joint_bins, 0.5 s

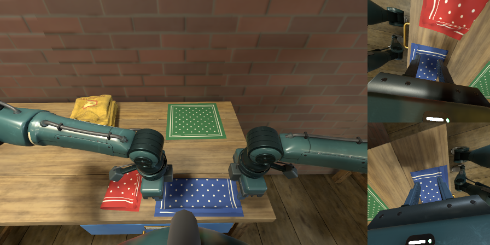R joints 69 49 -88 127 66 -87 -12, 348 -163 894, 8 -1 -100, -100 -1 -8, 43. L joints 84 30 -104 122 71 -78 5, 344 73 893, 8 -1 -100, 100 1 8, 43. Torso joints 427. Base. Head 0 42. Camera 113 0 1361, 74 0 -67, 0 -100 0

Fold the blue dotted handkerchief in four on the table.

124 136 131 136 125 127 152 99 134 119 130 108 145 133 88 99 129 128 128 128 128 128
